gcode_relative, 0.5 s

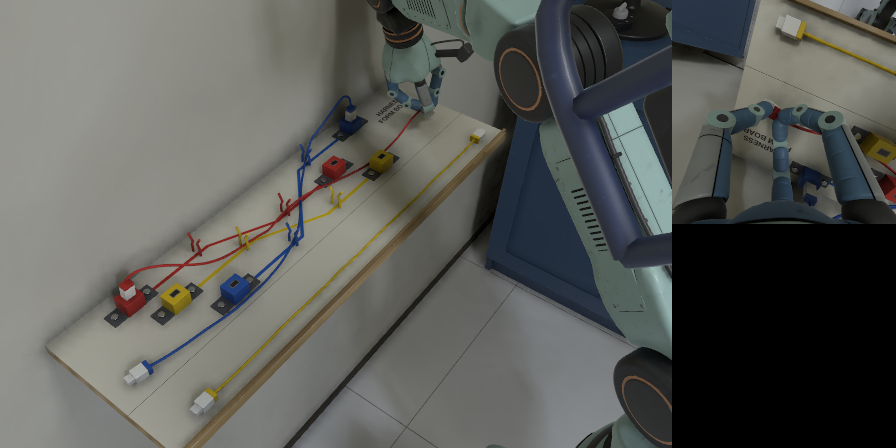R 475 -339 40, -18 -23 -96, 21 94 -26, 9, tips 0 -24 148, 7 -2 139, -6 -2 139. Base. Camera 65 558 728, 39 -60 -70, -84 -55 0

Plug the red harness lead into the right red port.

G91 G1 X1.2 Y9.0 Z-0.4 A0.0 B0.0 C0.0 S13.5
